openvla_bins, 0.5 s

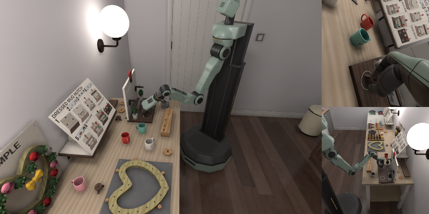R -111 46 1386, -17 53 83, -91 23 -33, 20, tips 20 29 149, 20 82 150, 8 54 76, -13 51 68. Base. Camera 896, -1 -81 -58

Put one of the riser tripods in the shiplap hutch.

127 133 132 126 129 129 11 128 128 128 128 128 128 128 128 128 128 128 128 128 128 128
